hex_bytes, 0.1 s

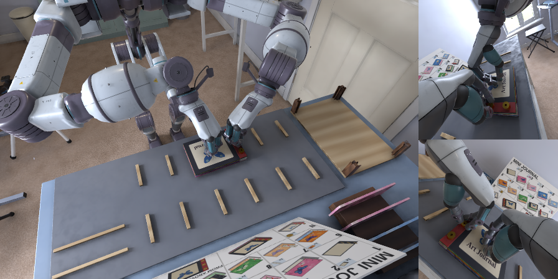R -18 601 430, 0 100 0, 50 0 -87, 0, tips 21 49 152, 33 69 154, 8 68 153. L 77 599 454, -6 99 -9, 64 11 76, 0, tips 20 -47 152, 34 -73 155, 8 -59 150. Base. Camera 1449, -2 80 60, 100 3 0

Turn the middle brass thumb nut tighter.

800800800800800800FFF8008008008008008008008008007FC7FD8017FB8208E5FFF8007F27FF7FF80C8007FF80F801800800800
